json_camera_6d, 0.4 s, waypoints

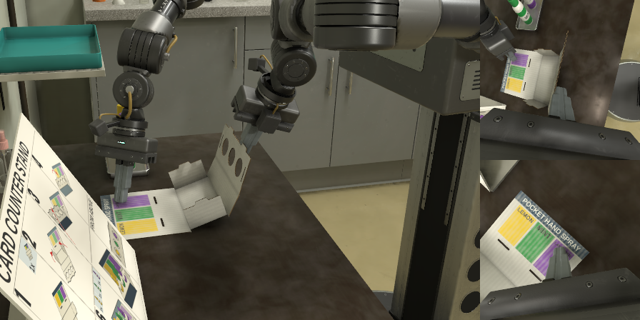R -234 71 1173, -14 99 8, -94 -16 30, 0. L 8 -24 1125, -39 71 59, 91 19 37, 0. Camera 1315, 2 -91 -41
{"right": {"position": [-0.234, 0.071, 1.173], "rotation": [-0.305, 0.038, -0.952, -0.942, -0.157, 0.296], "gripper": 0.000}, "left": {"position": [0.008, -0.024, 1.125], "rotation": [-0.145, -0.682, 0.717, 0.909, 0.193, 0.369], "gripper": 0.000}}

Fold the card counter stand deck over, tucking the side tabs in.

{"right": {"position": [-0.234, 0.077, 1.176], "rotation": [-0.306, 0.044, -0.951, -0.943, -0.153, 0.297], "gripper": 0.000}, "left": {"position": [-0.061, -0.005, 1.111], "rotation": [-0.117, -0.676, 0.728, 0.874, 0.278, 0.398], "gripper": 0.000}}
